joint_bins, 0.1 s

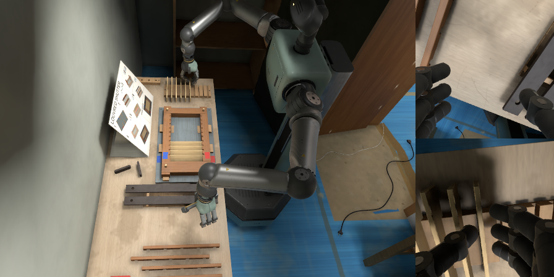R joints 92 56 -113 99 -72 1 -46, 473 -355 59, -10 0 -100, -100 3 10, 13, tips 0 -16 145, 23 14 147, 0 14 147, -23 14 147. L joints 108 76 -118 97 -79 3 -138, 454 504 136, 0 -1 -100, 36 -93 0, 72, tips 0 46 145, 23 -44 147, 0 -44 146, -23 -44 147. Torso joints 769. Base. Camera 565 969 1289, -11 -58 -81, -99 7 9

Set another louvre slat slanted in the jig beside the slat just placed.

126 127 127 127 129 127 126 26 128 128 128 128 128 128 128 128 128 128 128 128 128 128 128 128 128 128 128 146 128 128 128 128 128 128 128 128 128 128 128 128 128 128 128 128
